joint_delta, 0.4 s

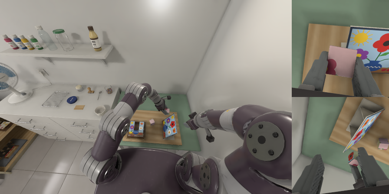R joints 17 -13 13 148 -145 -10 94, 318 -244 324, 41 -2 -91, -53 81 -25, 58. L joints -24 53 16 73 -124 -41 -117, 489 -130 168, -6 -56 -82, -100 10 0, 41. Torso joints 783. Base. Camera 20 5 876, 65 5 -75, 8 -100 0

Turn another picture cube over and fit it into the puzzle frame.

R517503511498569463589500 L525492523504584348347494 T497 B500500500
